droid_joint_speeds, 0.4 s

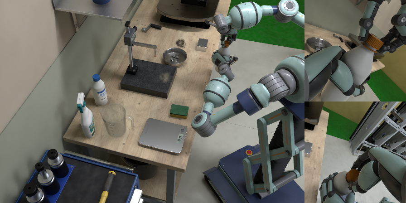R joints 111 -21 -104 59 -81 115 -32, 496 122 247, -1 0 -100, 26 -97 0, 28, tips 15 25 124, 24 69 126, 6 68 125, -10 40 63. L joints 20 50 -42 132 2 -44 123, 510 101 146, 39 -83 -40, -91 -41 -6, 45, tips 16 -13 123, 20 -71 125, 4 -74 124, -13 -79 121. Torso joints 479. Camera -519 1076 1362, 58 -28 -76, -46 -89 -2

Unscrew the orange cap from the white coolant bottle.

[-0.07, 0.52, 0.30, 1.05, -0.83, -0.51, -1.13, 0.86, 0.000, 0.009, -0.004, -0.002, -0.007, -0.003, 0.000, -0.008, -0.004, 0.000, 0.001, -0.011, 0.00, 0.00, 0.00, -0.01, 0.00, 0.01, 0.00, 0.69, 0.000, 0.000, 0.000, 0.000, 0.000, 0.000, 0.000, 0.000, 0.000, 0.000, 0.000, 0.000, 0.001]
